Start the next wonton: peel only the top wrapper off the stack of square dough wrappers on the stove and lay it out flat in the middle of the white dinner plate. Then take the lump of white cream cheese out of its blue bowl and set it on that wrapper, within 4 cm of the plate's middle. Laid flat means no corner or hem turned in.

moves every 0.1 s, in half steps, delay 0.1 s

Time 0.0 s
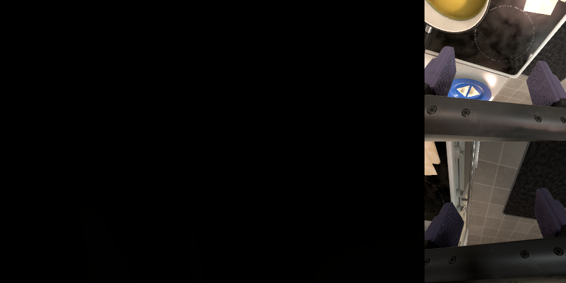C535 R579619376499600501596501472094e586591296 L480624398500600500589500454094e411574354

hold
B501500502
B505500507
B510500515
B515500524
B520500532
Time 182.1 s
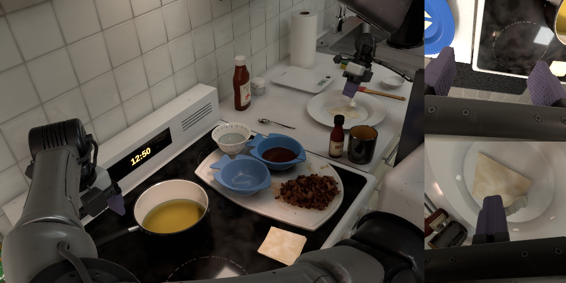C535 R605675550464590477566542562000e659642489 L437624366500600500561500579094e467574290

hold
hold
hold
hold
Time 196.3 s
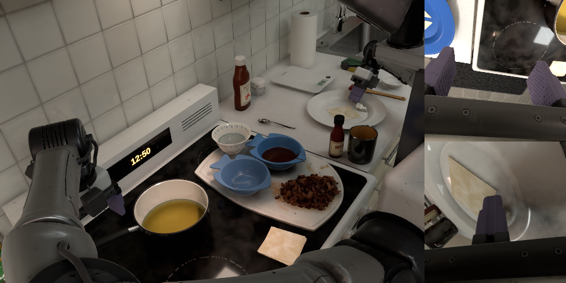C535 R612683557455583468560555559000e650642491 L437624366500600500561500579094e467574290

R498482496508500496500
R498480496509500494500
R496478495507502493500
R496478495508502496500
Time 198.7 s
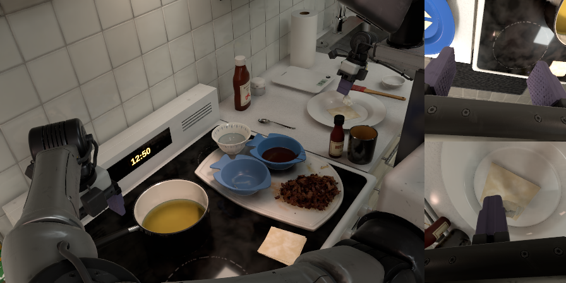C535 R599671550465593487567534566000e660641489 L437624366500600500561500579094e467574290

R491500496
R487500494
R484502491
R482502490
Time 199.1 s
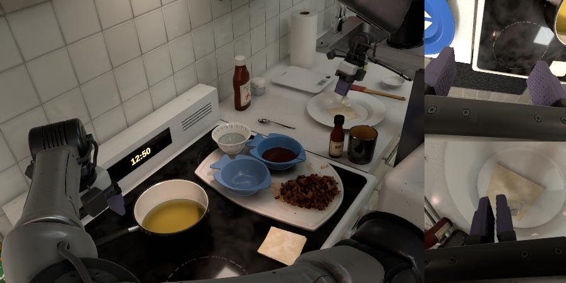C535 R597671549465593487567534566017e660641489 L437624366500600500561500579094e467574290

R480502491
R478500490e489510502
R480500491
R481502489
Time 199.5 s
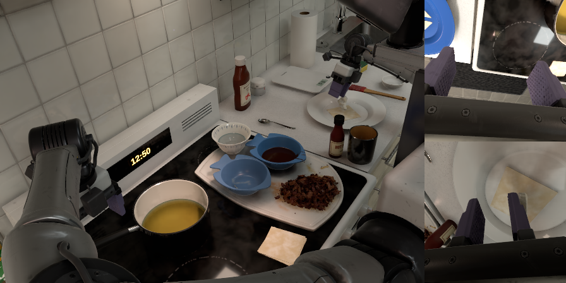C535 R592672547465593487567534566033e658643489 L437624366500600500561500579094e467574290

R482502490
R484502491
R486500493
R487500494
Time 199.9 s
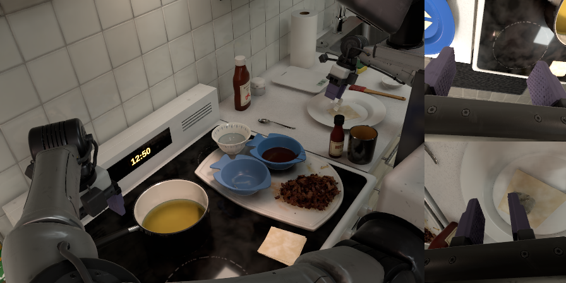C535 R589672545465593487567534566033e657644489 L437624366500600500561500579094e467574290

R491500496
R492500497
R494500498
hold
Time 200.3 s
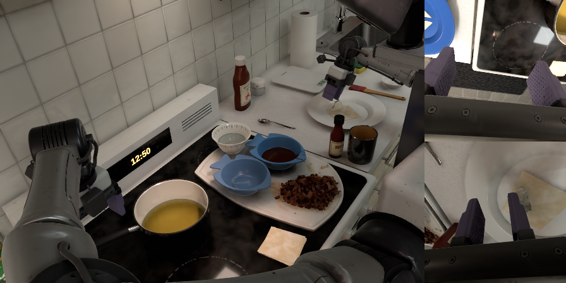C535 R587672544465593487567534566033e656644489 L437624366500600500561500579094e467574290

hold
hold
hold
hold
